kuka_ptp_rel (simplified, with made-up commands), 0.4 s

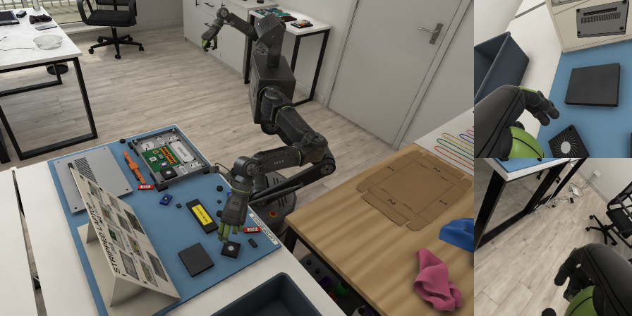R joints 97 105 -68 103 118 -89 -36, 302 -477 207, 0 0 -100, 77 64 0, 17, tips 17 24 107, 17 70 108, 7 43 74, -10 40 66, -21 39 59. L joints 90 111 -86 87 63 -69 48, 252 752 92, 0 -1 -100, -37 -93 1, 61, tips 15 -9 125, 24 -85 126, 6 -84 125, -10 -40 66, -21 -39 60. Torso joints 255. Base. Camera 333 1417 954, -10 -76 -64, -99 7 7

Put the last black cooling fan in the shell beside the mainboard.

R: GRIP(17.6)
L: PTP_REL {A1 -1.61, A2 -0.28, A3 -7.71, A4 -4.01, A5 -0.22, A6 8.95, A7 3.13}
